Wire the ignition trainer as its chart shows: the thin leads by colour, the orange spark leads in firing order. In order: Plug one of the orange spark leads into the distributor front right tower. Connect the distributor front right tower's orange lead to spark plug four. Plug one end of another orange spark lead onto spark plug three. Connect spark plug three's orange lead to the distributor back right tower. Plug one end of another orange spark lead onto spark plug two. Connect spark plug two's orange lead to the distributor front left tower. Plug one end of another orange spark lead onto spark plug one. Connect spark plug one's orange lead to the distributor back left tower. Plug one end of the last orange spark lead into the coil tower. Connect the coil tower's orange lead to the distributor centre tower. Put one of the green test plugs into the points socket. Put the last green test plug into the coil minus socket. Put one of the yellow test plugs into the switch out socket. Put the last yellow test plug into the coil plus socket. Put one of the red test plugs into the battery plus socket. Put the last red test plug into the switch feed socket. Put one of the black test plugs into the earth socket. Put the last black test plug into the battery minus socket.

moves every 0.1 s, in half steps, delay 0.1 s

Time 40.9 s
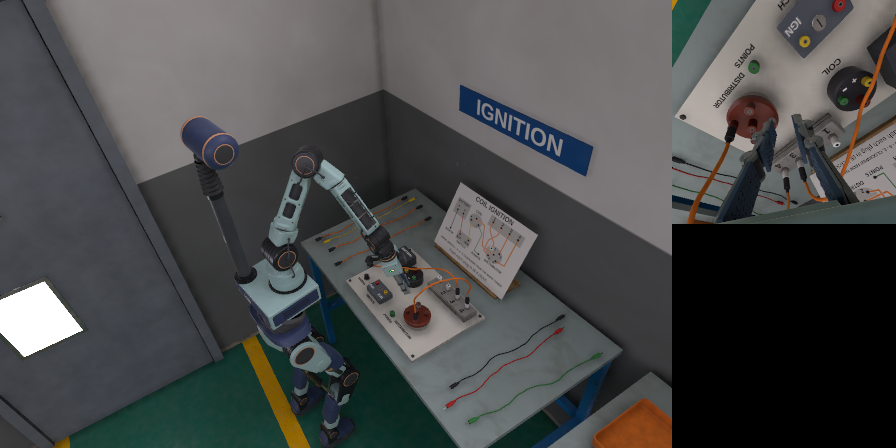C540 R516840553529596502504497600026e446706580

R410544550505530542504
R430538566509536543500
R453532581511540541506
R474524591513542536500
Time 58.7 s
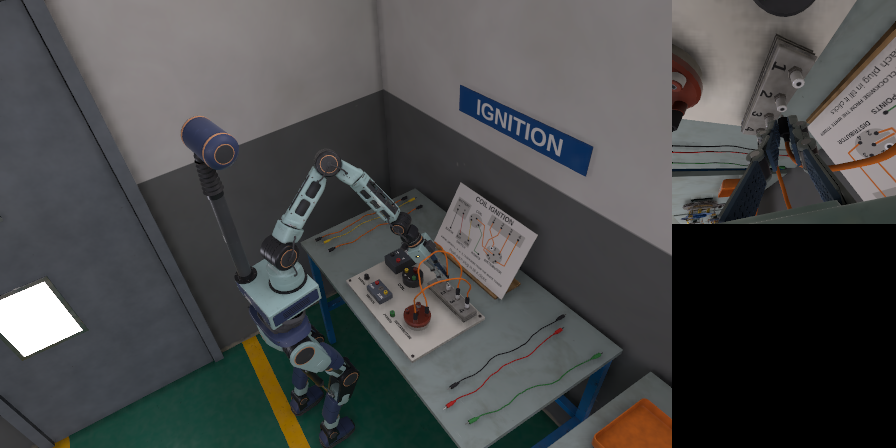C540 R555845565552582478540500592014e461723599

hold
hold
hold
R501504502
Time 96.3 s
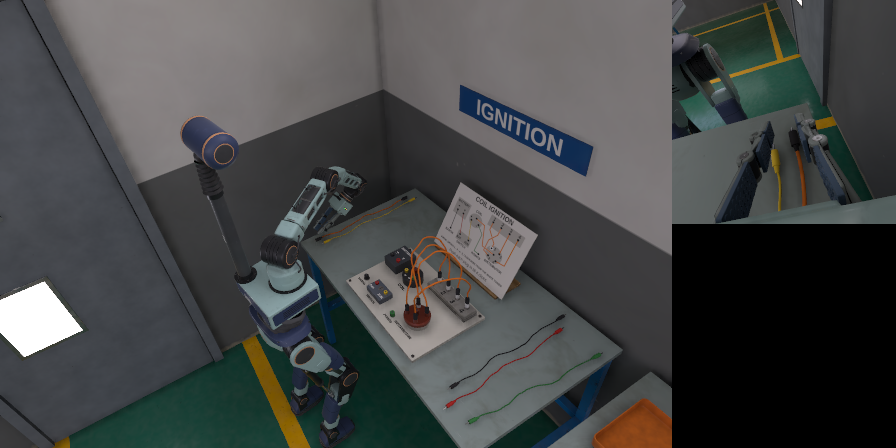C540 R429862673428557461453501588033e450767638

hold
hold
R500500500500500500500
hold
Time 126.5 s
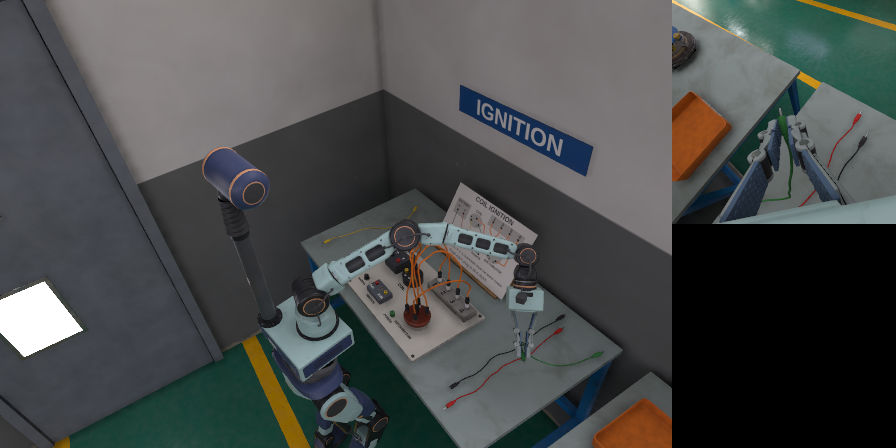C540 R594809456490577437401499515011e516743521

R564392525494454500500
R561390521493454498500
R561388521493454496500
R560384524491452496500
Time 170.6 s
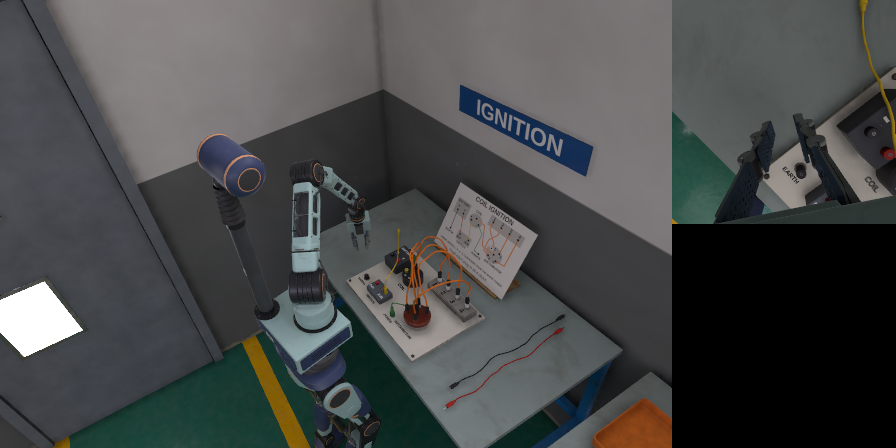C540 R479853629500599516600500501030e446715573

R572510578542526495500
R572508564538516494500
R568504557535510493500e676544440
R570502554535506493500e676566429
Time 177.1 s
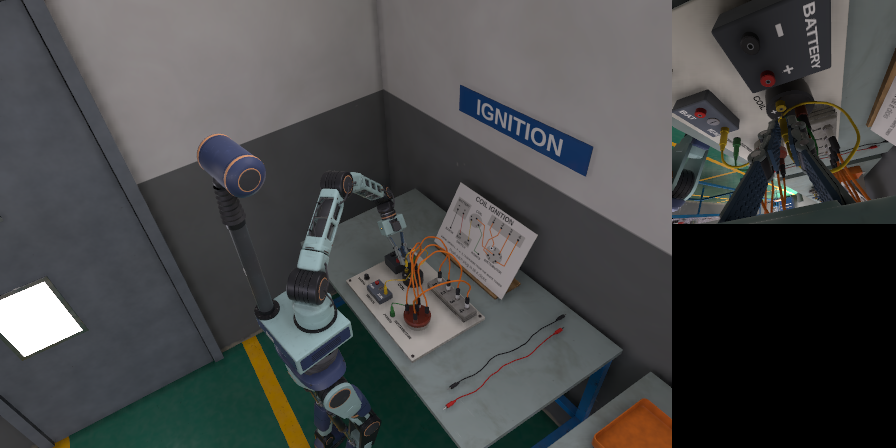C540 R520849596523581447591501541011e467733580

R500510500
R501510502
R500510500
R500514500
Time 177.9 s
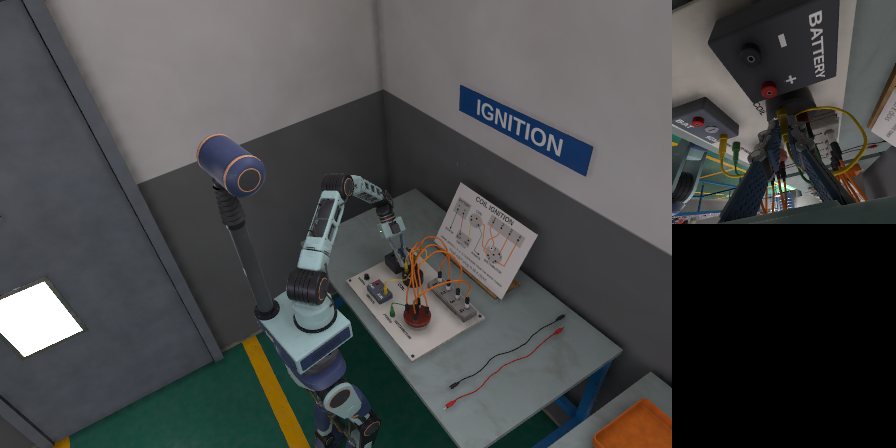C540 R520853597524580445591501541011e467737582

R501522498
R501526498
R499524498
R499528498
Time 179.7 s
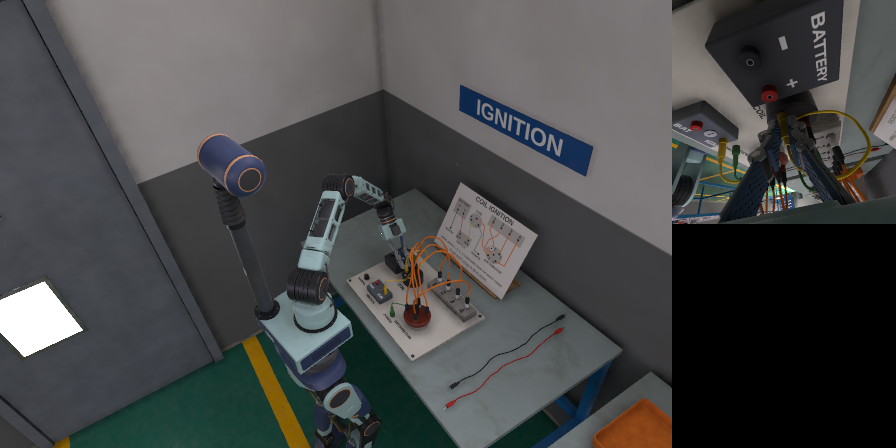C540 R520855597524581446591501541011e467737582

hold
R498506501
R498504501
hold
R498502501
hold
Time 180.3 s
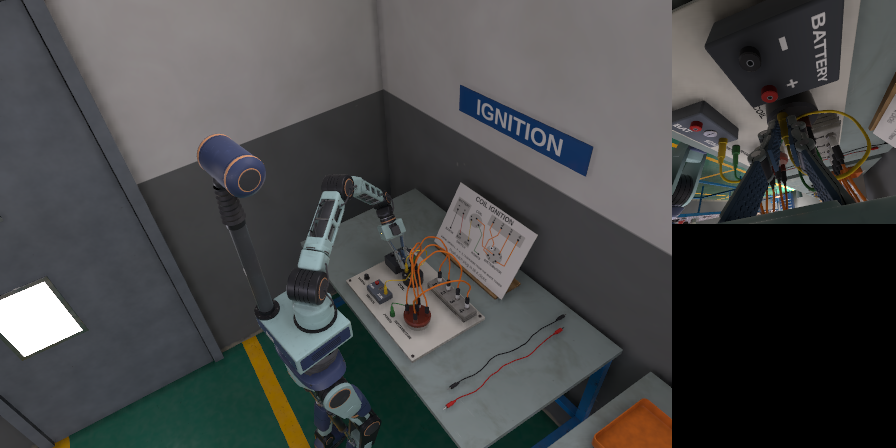C540 R520855597524580445591500541011e467738582

hold
R498502501500500500512
hold
hold
R502500499
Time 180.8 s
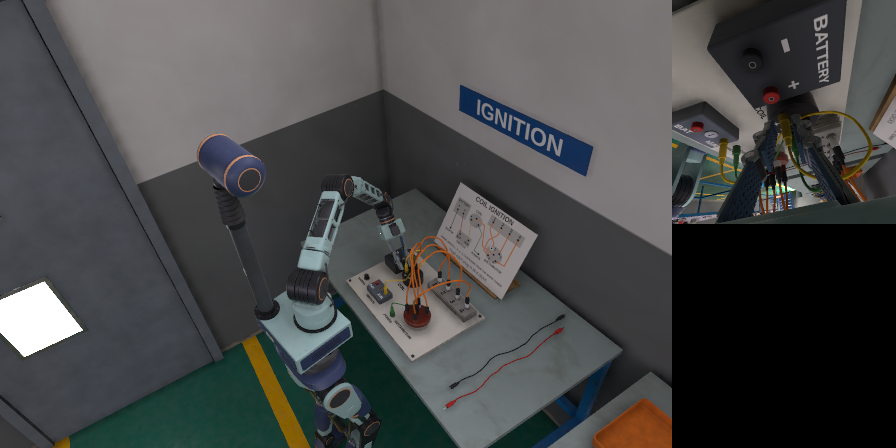C540 R520855597524580445591500541023e467738582

hold
hold
hold
R495480512501498502500
R487454522503498503500
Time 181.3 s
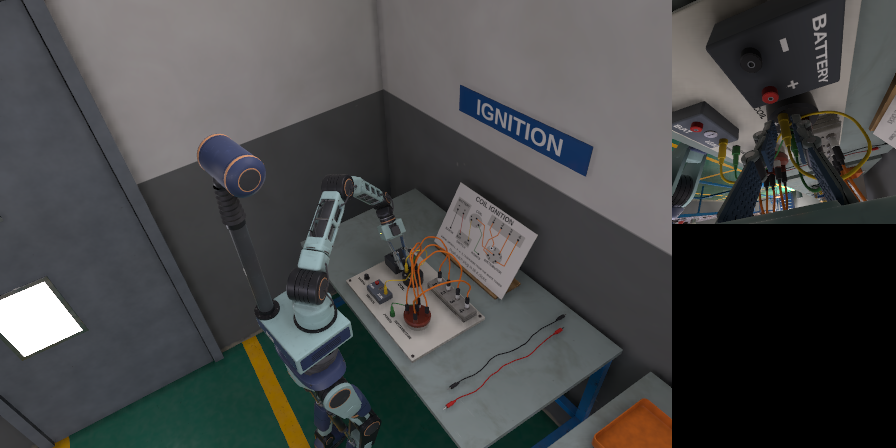C540 R520855597524580445591500541023e467738582

R481428523512492505500
R478416510519484510500
R480414480527476516500
R487426450532470521500
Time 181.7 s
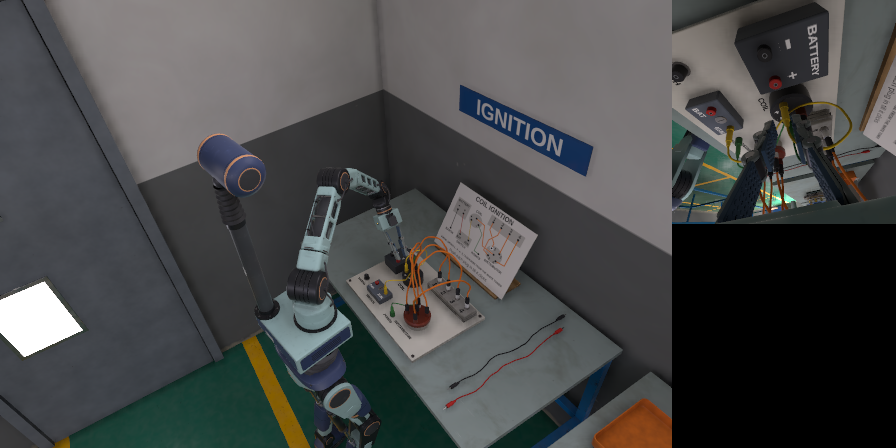C540 R517844601524584451589501546023e464725576

R491444426533468524500
R492458413534466526500
R491470409527470526500
R488474408521472525500
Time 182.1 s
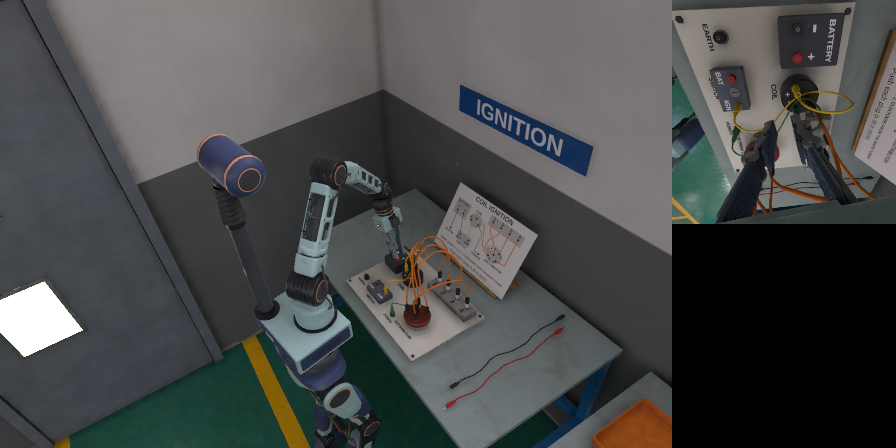C540 R514830589518596479576500565023e465699548

R485480409516476523500
R482484408514478521503
R479486404511480520500
R478490398511480518500
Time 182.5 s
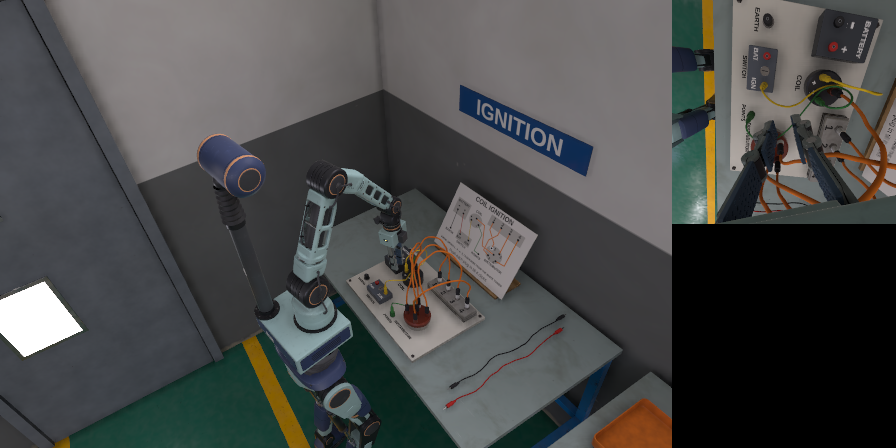C540 R511824567502600499560500580026e465690526

R479496396509480518500
R485500394506480517500
R493506392506480517500
R500514390507478521503
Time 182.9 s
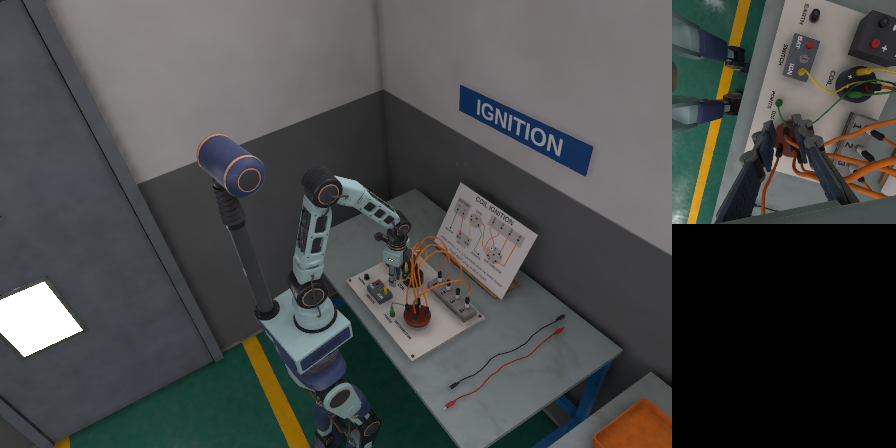C540 R506822544489599507548500588026e462687514

R514522387507476525500e570522465
R526530386507474525504e591534462
R536536385507470527500
R542542384506468531500
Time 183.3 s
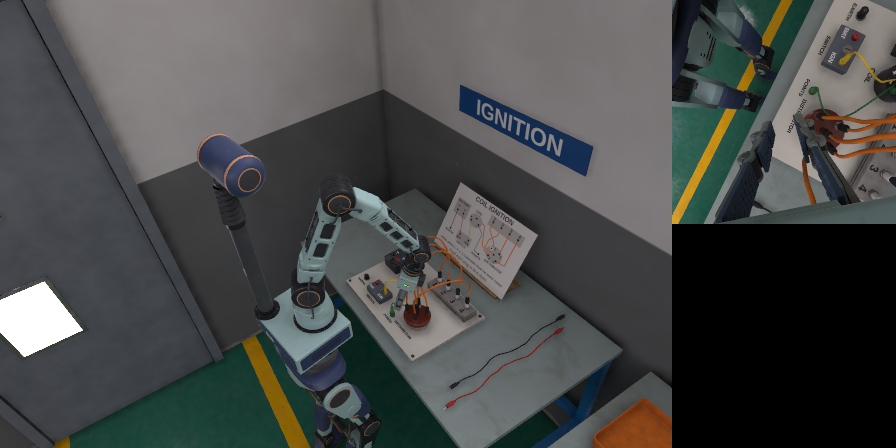C540 R509827521471595510532500595030e475691507

R551546387504468532500
R555548393502468531500
R555550395500466531500
R556552399498464532500
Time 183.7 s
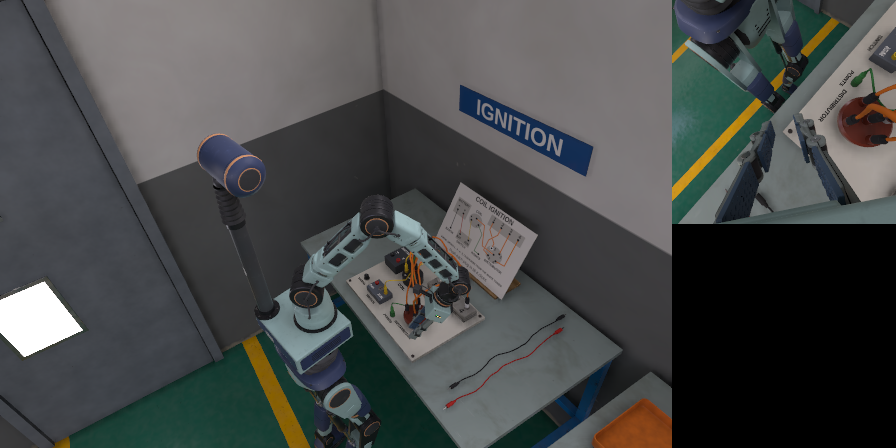C540 R519836497447585506509499600030e500708498

R559552400495462530500
R559554400495462528500
R557556402492460525500
R554558405492460523500
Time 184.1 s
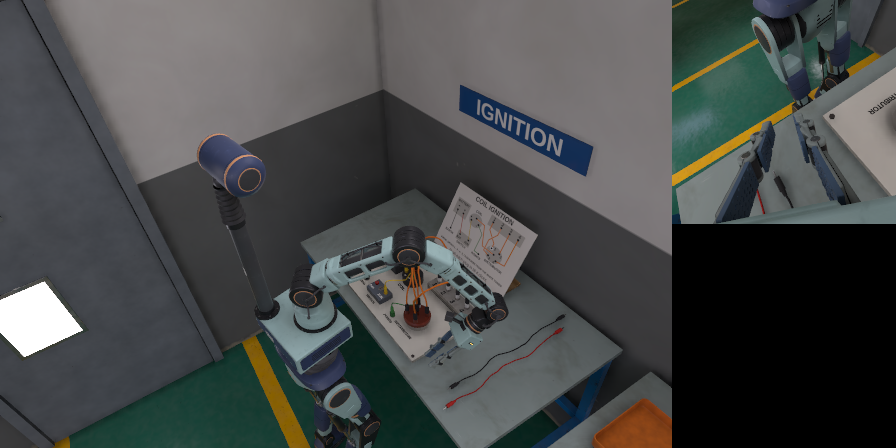C540 R531847475429570489483498599030e519735493

R546556422490464519500
R535556437491470515500
R527550460492478508500
R517542479495486503500
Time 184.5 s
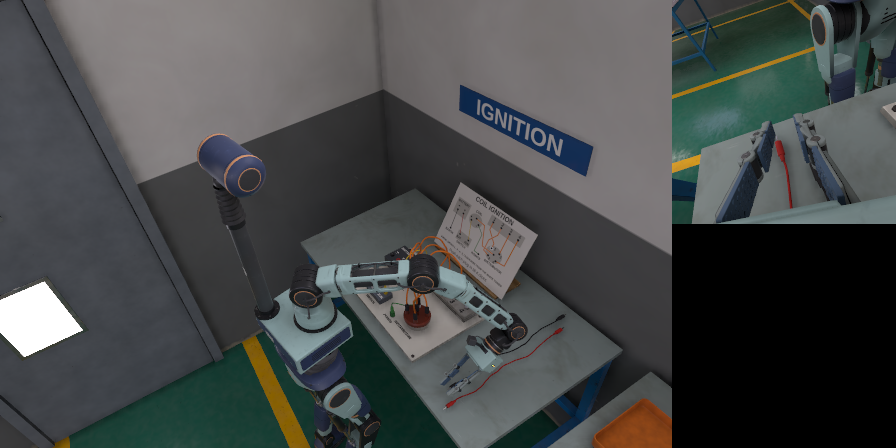C540 R540859457424557468460498592030e526763493

R510524491
R504508499
hold
hold
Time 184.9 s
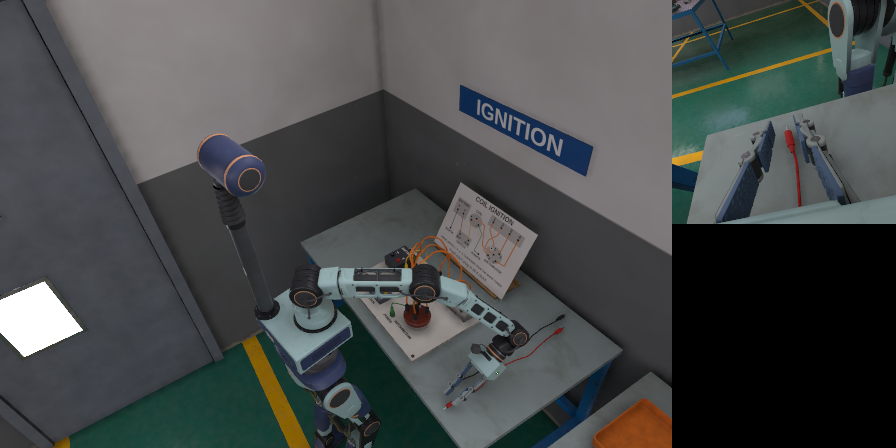C540 R542865454425555463455499589030e527771494

hold
hold
R500510500500498500500
R500520500500496500500
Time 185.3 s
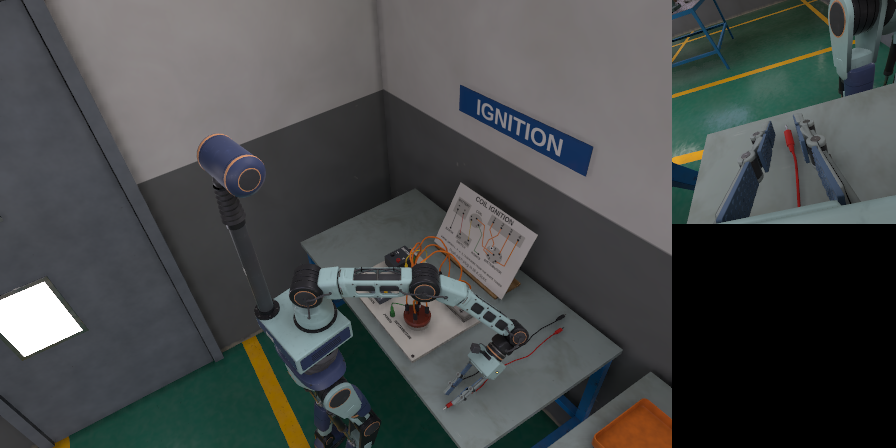C540 R543865454426556463454499589030e527771494

R498530501499494498500
R498534501
R499532498
R501526498502500499469
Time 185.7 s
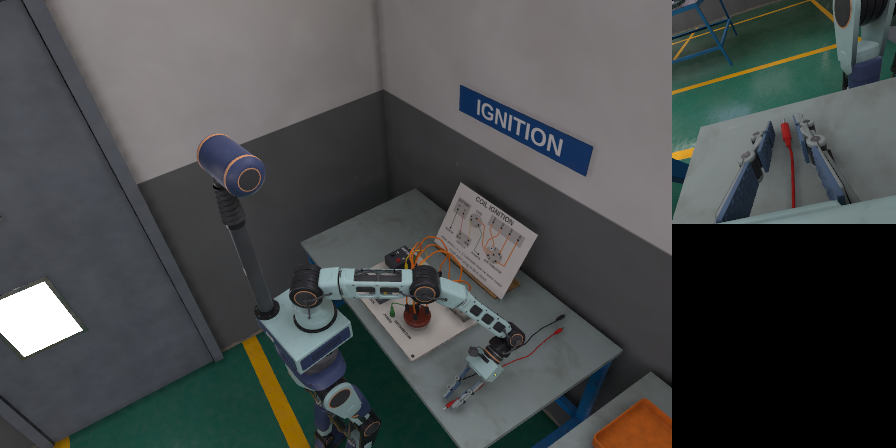C540 R542871454427556460452499588030e527774495

R500514500
hold
R499504502
hold
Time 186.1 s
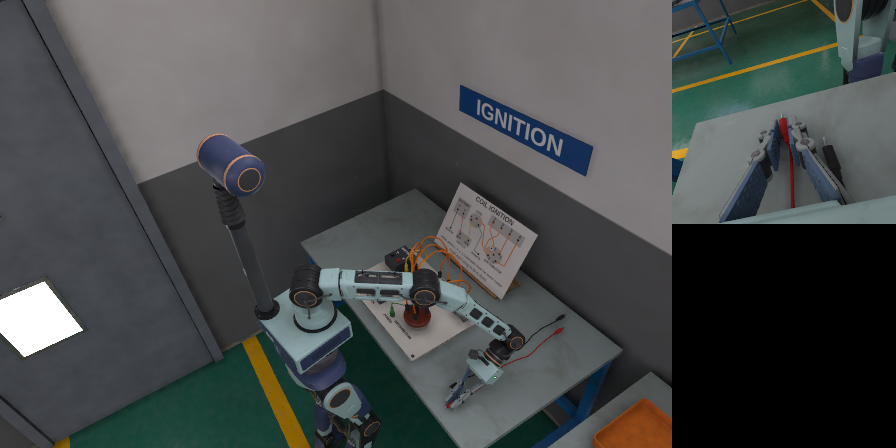C540 R542873454427556461452499588012e527777494

hold
hold
hold
R505480505500496500500
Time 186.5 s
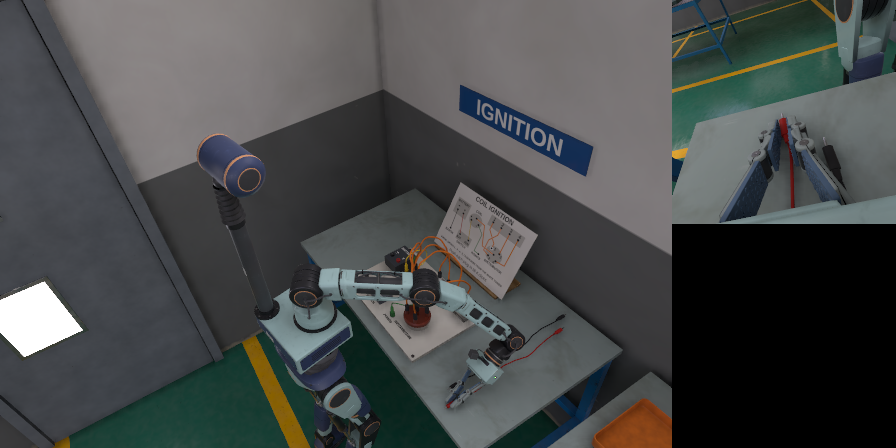C540 R542873454427556460452499588011e527777495

R517454510500490500500
R537428521500480500500
R552418532499472502500
R566410541499462502500
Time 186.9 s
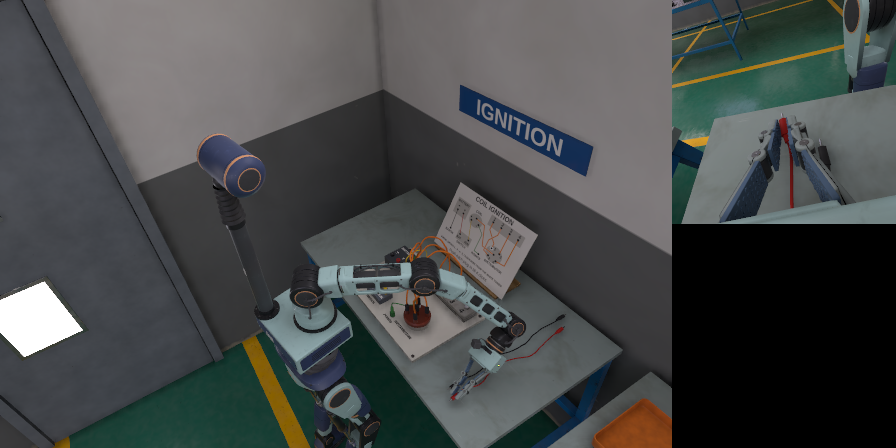C540 R548862457432557453442499582011e527769499

R578406544499456502500
R581402547500454500500e487436553
R576404546500454500500
R575400542502452499500
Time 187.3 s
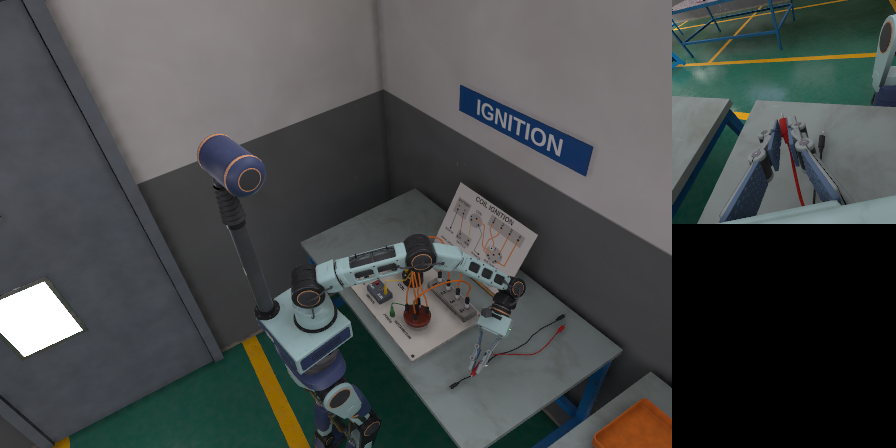C540 R564842467451556433419499559011e526756511

R573398541502454499500
R573394541503454497500
R568392540503456497500
R566390539504454499500
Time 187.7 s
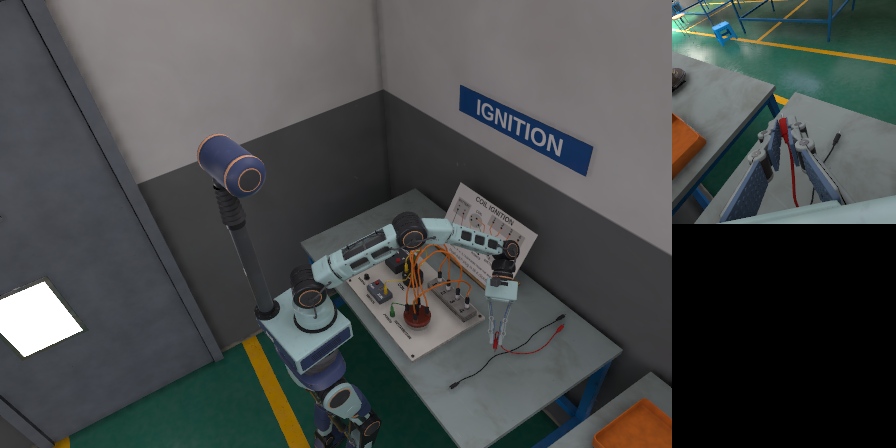C540 R580820476477558422404498527011e520740519

R563392537502454499500
R563390537502456499500
R564386539502456499500
R562386538502456499500
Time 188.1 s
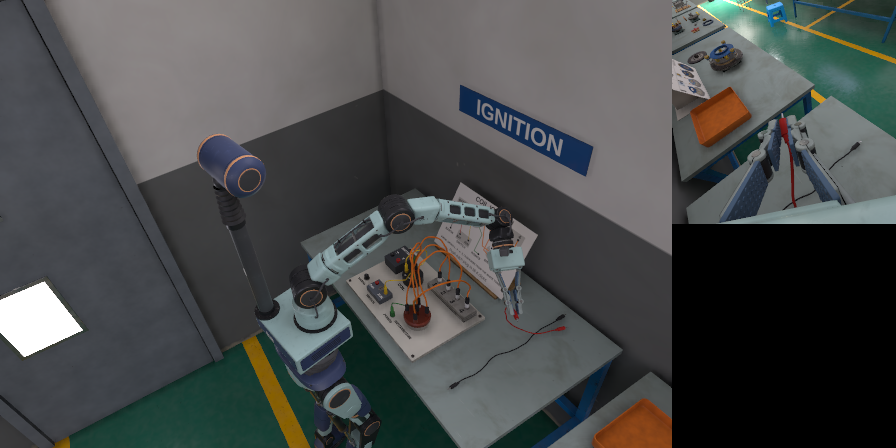C540 R595796484504561421400498494011e511725523

R558388539502454499500
R558386539501454498500
R555384537499454498500e464454480
R555384537498452499500
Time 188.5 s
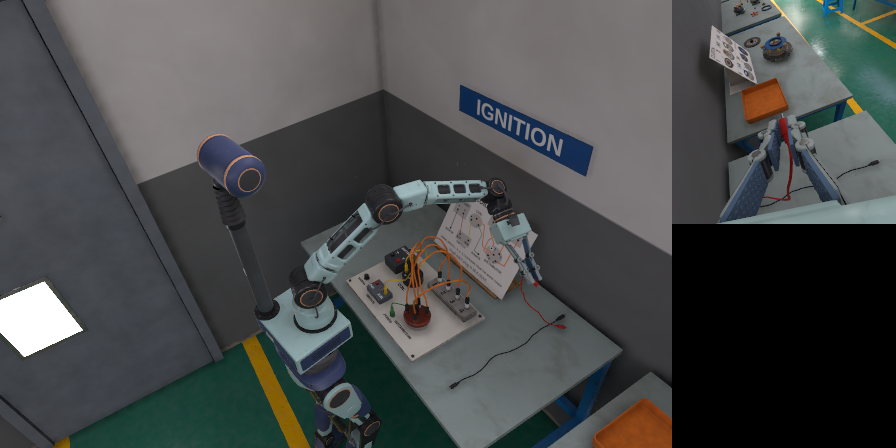C540 R607771493530562427408499461011e503714522

R554384533498452499500
R550386532497454497500
R549382531497454497500
R540396527497460497500
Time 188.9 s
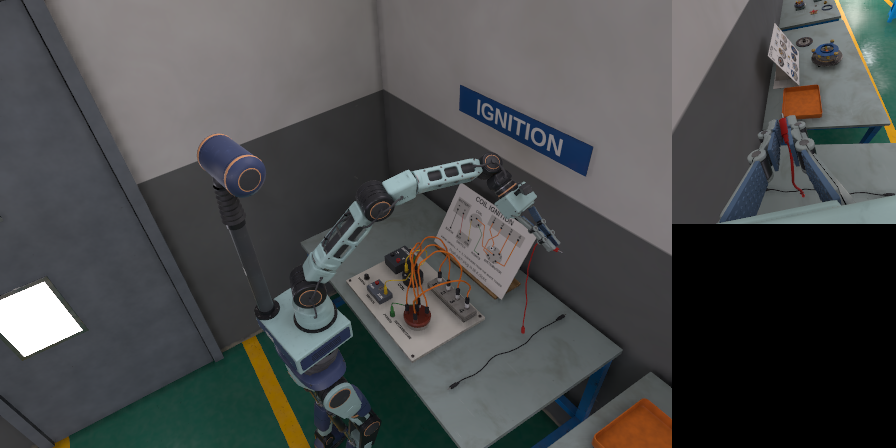C540 R619746501554560441427499431011e497706517

R531412517499468496500
R520434511499480496500
R510450506499490496500
R505474503499496498500
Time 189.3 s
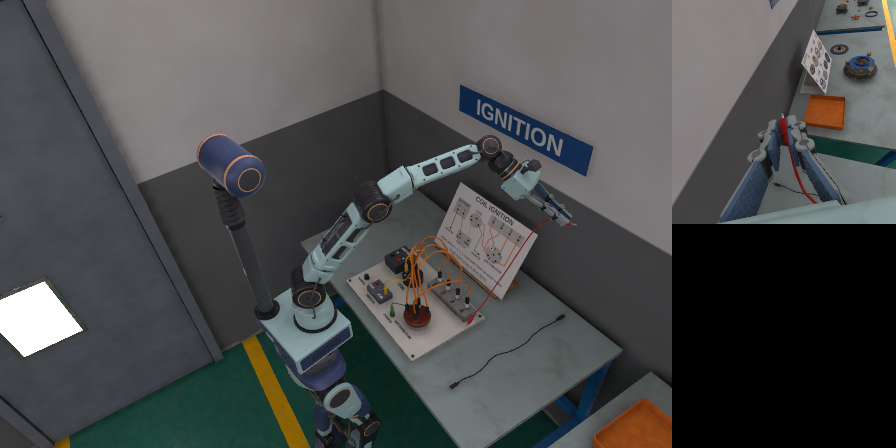C540 R625728504566559453442499418011e495704514

hold
hold
hold
hold
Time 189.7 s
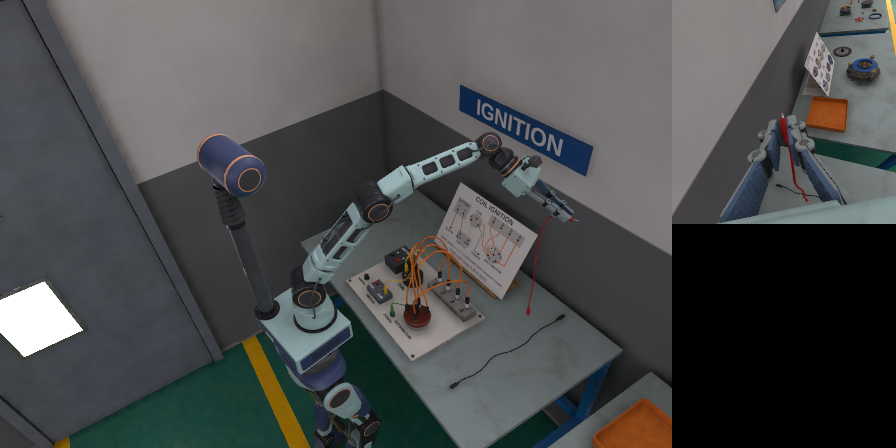C540 R625726504567558454443499418011e495704514

hold
hold
hold
hold
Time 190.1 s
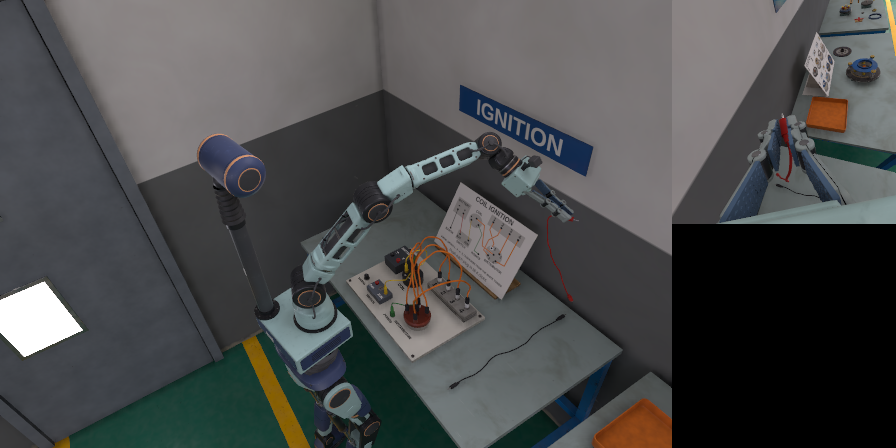C540 R625726504567558454443499418011e495704514

hold
hold
hold
hold
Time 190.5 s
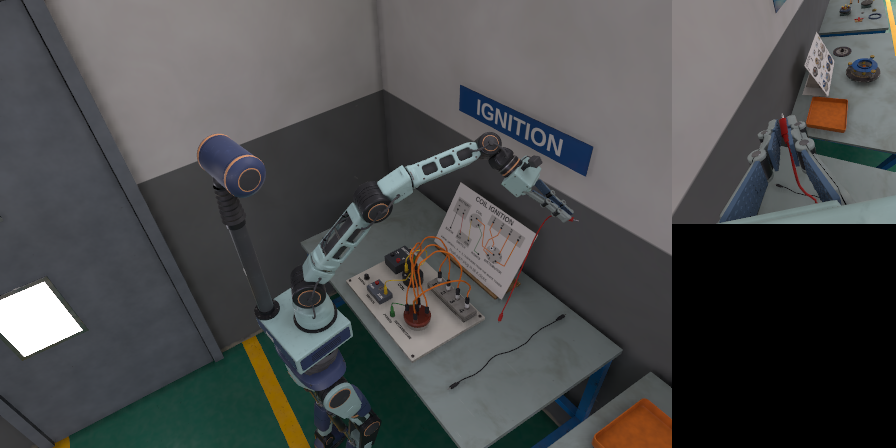C540 R625726504567558454443499418011e495704514

hold
hold
hold
hold
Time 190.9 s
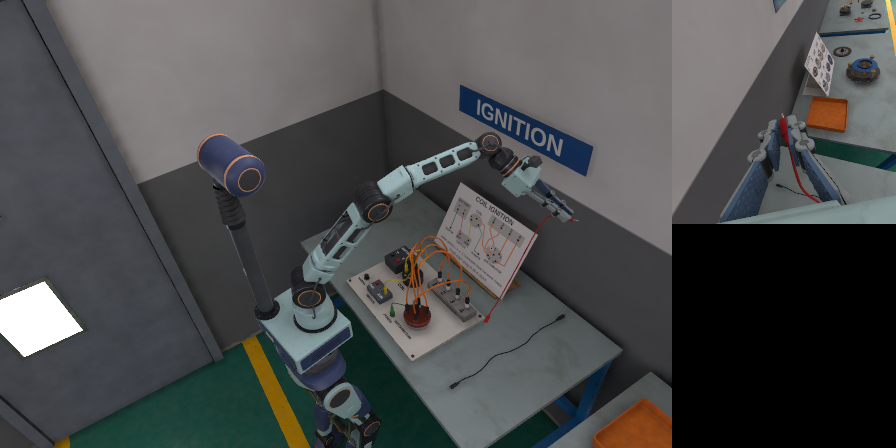C540 R625726504567559454443499418011e495704514

hold
hold
hold
hold
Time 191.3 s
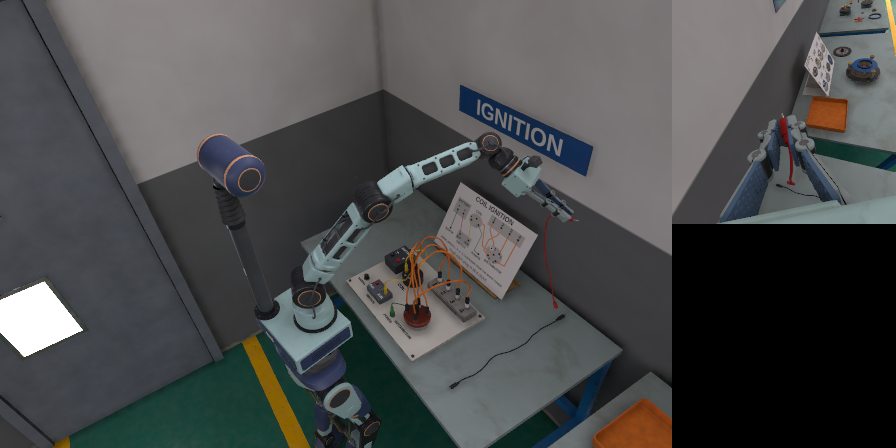C540 R625726504567558454443499418011e495704514

hold
hold
hold
hold
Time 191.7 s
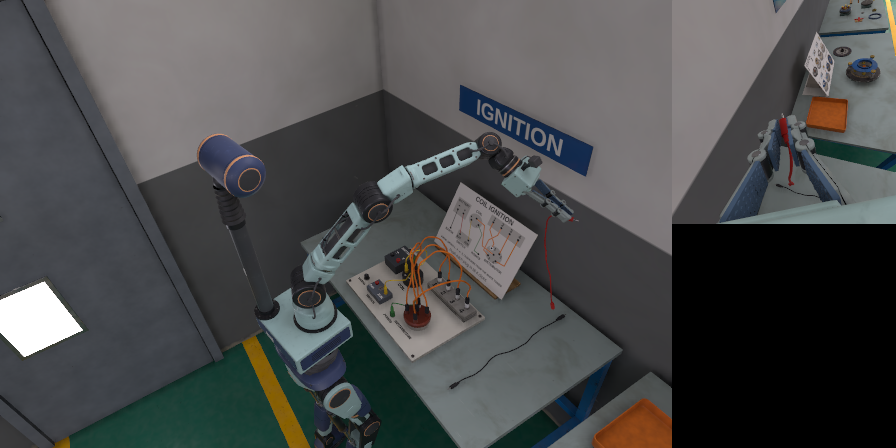C540 R625726504567558454443499418011e495704514

hold
hold
hold
R501496504
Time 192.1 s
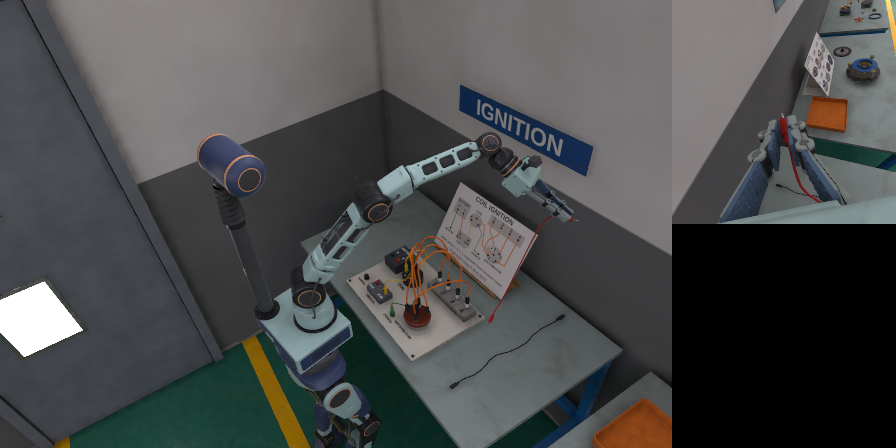C540 R625726504567558454443499418011e495704514

R498480517498496499500
R496460534497492497500
R494440557497486495500
R497428575496482491500
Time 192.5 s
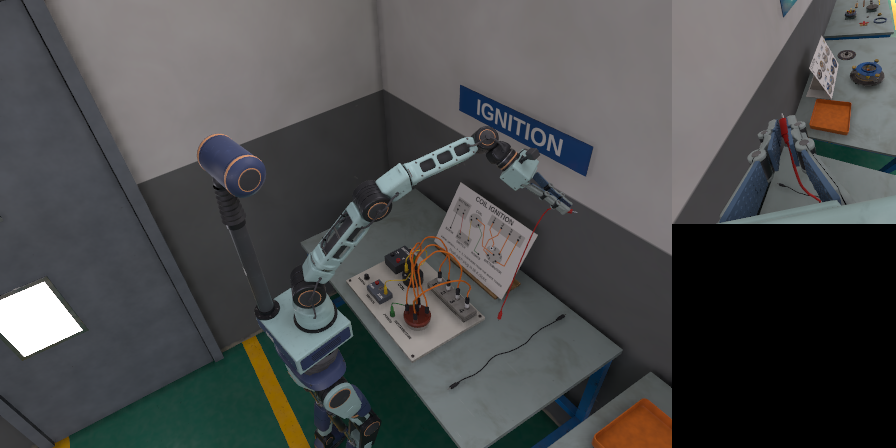C540 R625720510569557456447499415011e495704515

R497422592495478489500
R495418607495474487500
R490422612495472487500
R486428613495474487500
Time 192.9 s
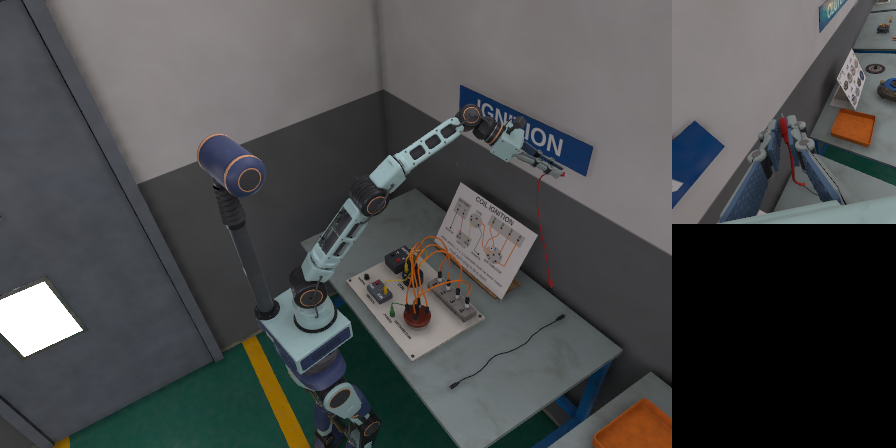C540 R623704531580550467462499407011e493704521

R481432617496474486500
R474440623496474486500
R465448621497476488500
R458454623499478488500
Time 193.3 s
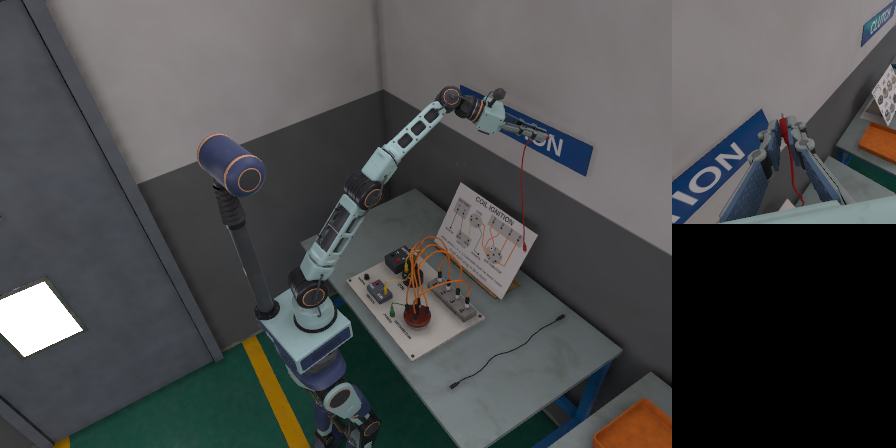C540 R619691553589542480478499402011e490703528

R449466623499480490500
R443476620499482490500
R436484618500484492500
R429490616500486494500
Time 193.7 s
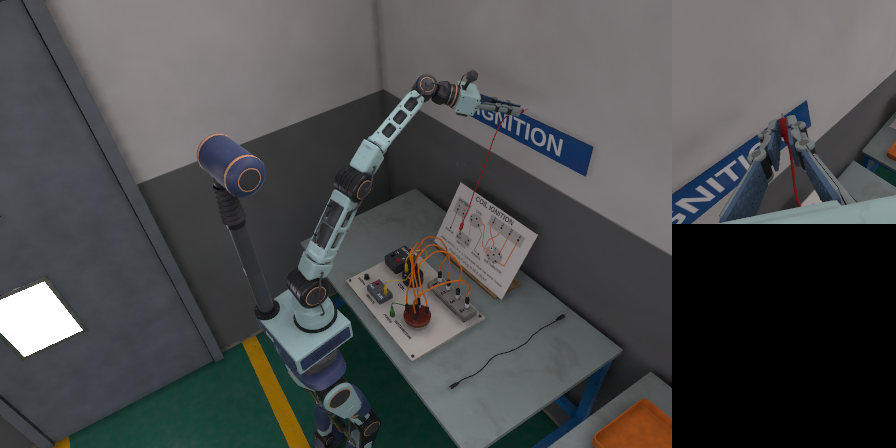C540 R607683583594533494494499400011e483701535

R426500612499486496500e468492521
R424508611501488496500
R421514608501490498500
R414520607499490498500
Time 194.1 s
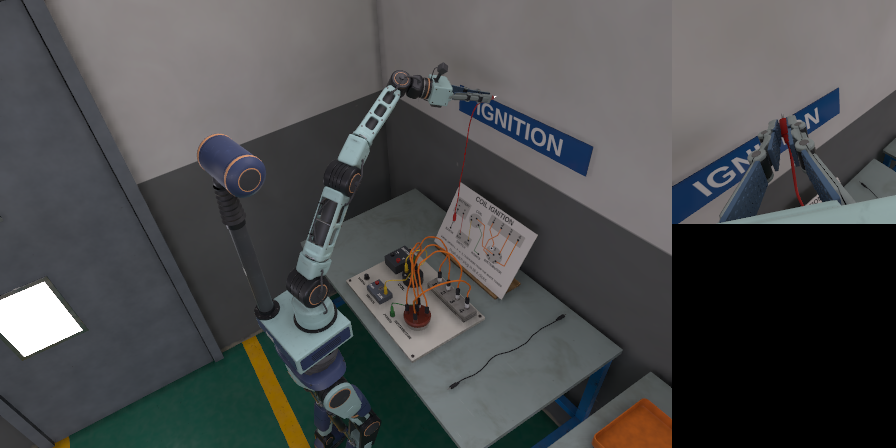C540 R590683607595530503504500400011e475699540

R413526603500492500500
R414528597501492502500
R412536597501492504500
R409542594499492504500
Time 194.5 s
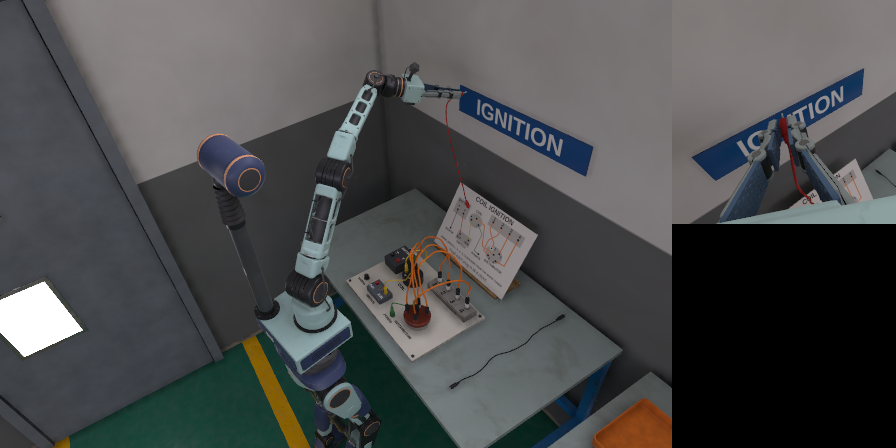C540 R571689629595530509510499400011e468700548

R408548590500494506500
R407552586500494508500
R410560581499494511500
R410566575497494513500
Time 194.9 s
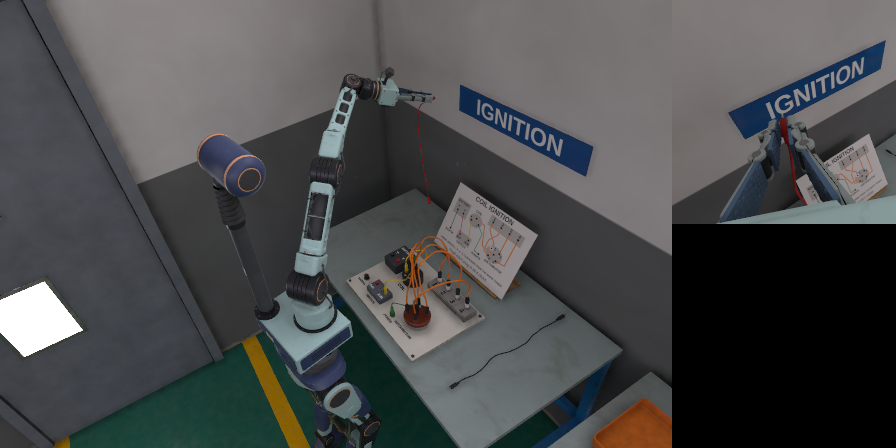C540 R553698646593534513514500401011e462704558

R410574569498494515500
R409582563497492519500
R412590552495492522500
R418596544494492526500e493520522
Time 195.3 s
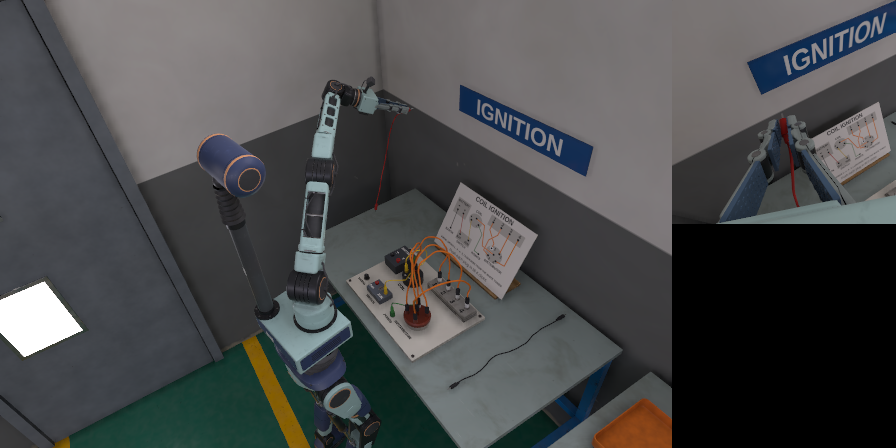C540 R530716663587546517520499402011e456710567

R424606534494492531500e502516514
R429614523492492533500e506510507
R433620511491492537500e514502496
R442620501490492540500
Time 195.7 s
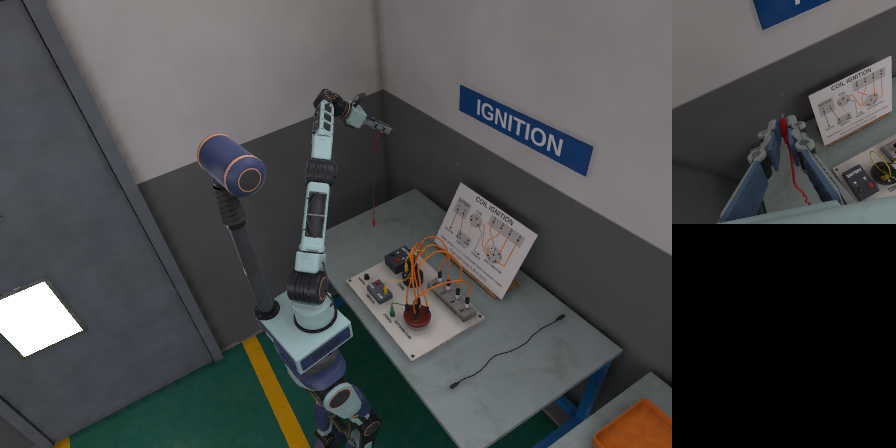C540 R513740669574565519525499403011e455713570

R452622490488492542500
R461624479489490544500
R471624466487490545500
R478622456485492545500
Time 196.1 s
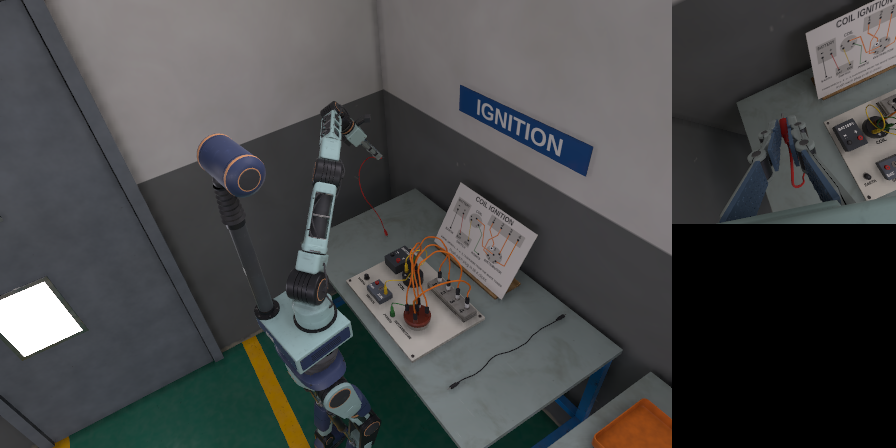C540 R503767666549585516532500405011e462712567

R489622449484492548500
R499618440483492546500
R509614432483492546500
R516610426481492546500
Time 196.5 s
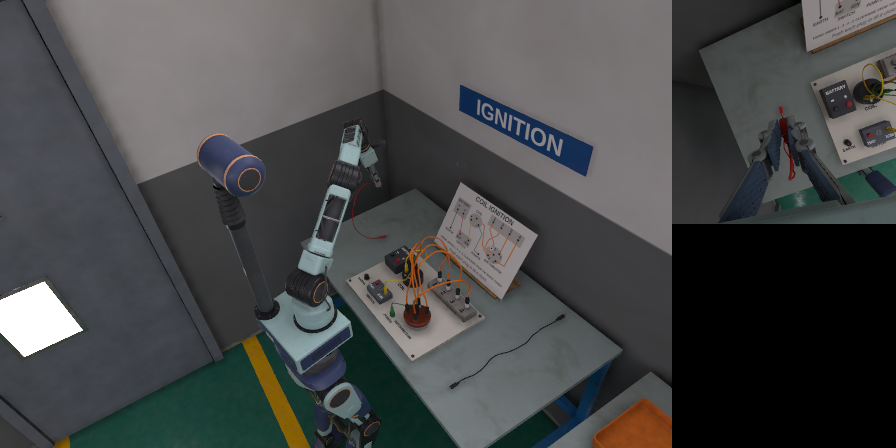C540 R501793654518598507537499407011e475714563

R525604421481492546500e588558481
R530602416481492544500
R533600413480492542500
R535598412480492540500
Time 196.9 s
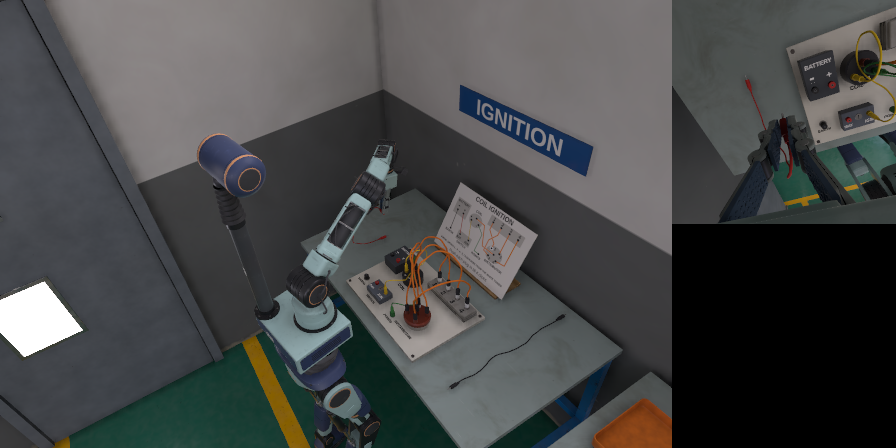C540 R506815636484598493543500410011e492725558

R537596412481492538500
R537592414480494536500
R534582425483496529500
R528570439487496522500
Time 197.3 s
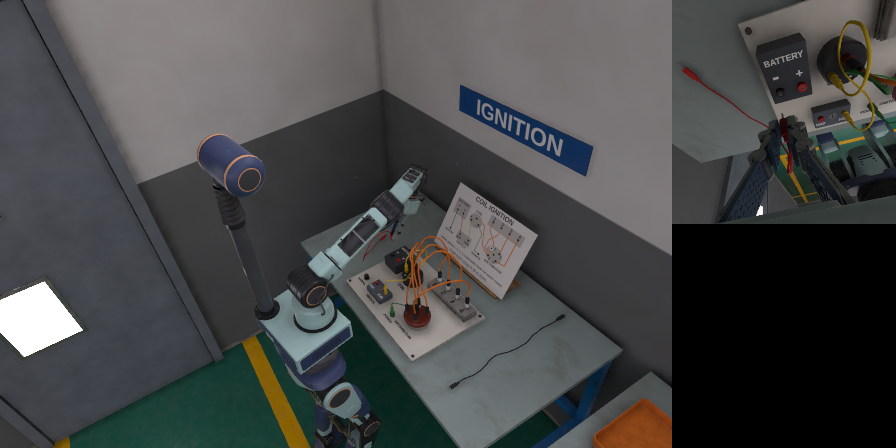C540 R514835618458588478547501412011e506745557

R519558456489496515500
R512542476494498508500
R506524490497498503500
hold
